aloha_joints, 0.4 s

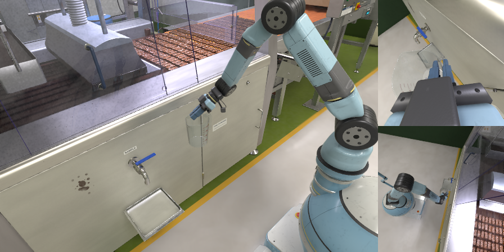R joints -24 36 -15 117 103 46 -137, 788 272 870, 33 70 -64, 88 -47 -6, 12. Camera -26 924 1572, 64 -49 -59, -64 -77 -5
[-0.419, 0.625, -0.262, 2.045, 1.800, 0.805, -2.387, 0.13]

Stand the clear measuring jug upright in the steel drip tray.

[-0.499, 0.788, -0.225, 2.017, 2.079, 0.781, -2.555, 0.10]
